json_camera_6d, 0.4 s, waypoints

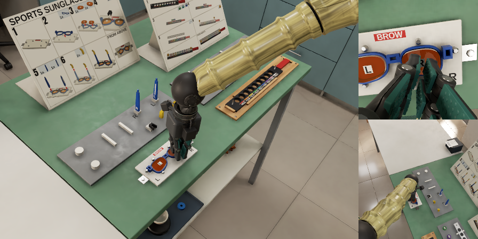R -1 90 1024, -11 71 70, 90 -23 37, 8. Camera 802, 10 -71 -70
{"arm": {"position": [-0.001, 0.090, 1.024], "rotation": [-0.427, -0.668, 0.610, 0.898, -0.233, 0.373], "gripper": 0.008}}

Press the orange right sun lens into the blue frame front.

{"arm": {"position": [-0.002, 0.095, 1.029], "rotation": [-0.427, -0.668, 0.610, 0.898, -0.233, 0.374], "gripper": 0.009}}
